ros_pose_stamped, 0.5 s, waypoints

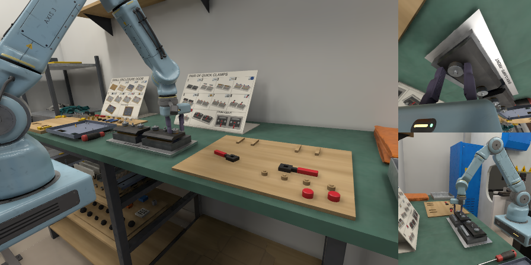R 470 -135 78, 1 0 -100, -91 41 -1, 38. Base. Camera -60 -630 267, 79 55 -28, 56 -83 -6
pose: {position: {x: 0.4701, y: -0.1352, z: 0.0780}, orientation: {x: -0.541, y: 0.841, z: -0.002, w: 0.002}}
gripper: {position: 0.0375}
base: {forward: 0.0000, left: 0.0000, turn_left: 0.000}

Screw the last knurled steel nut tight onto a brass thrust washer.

pose: {position: {x: 0.4693, y: -0.1472, z: 0.0779}, orientation: {x: -0.833, y: 0.554, z: -0.001, w: 0.002}}
base: {forward: 0.0000, left: -0.0001, turn_left: 0.000}
